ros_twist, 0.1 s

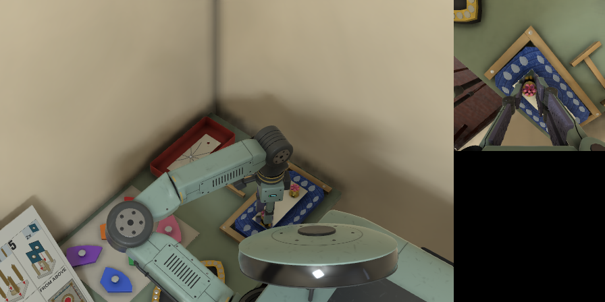R 437 -324 62, 1 0 -100, 69 -73 0, 25. Base. Camera -103 618 1559, 37 -53 -76, -81 -58 1

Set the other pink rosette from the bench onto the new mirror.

twist: {linear: {x: 0.000, y: 0.000, z: 0.000}, angular: {x: -0.04, y: 0.02, z: 0.00}}
gripper: {position: 0.017}
cmd_vel: {linear: {x: 0.000, y: 0.000}, angular: {z: 0.00}}
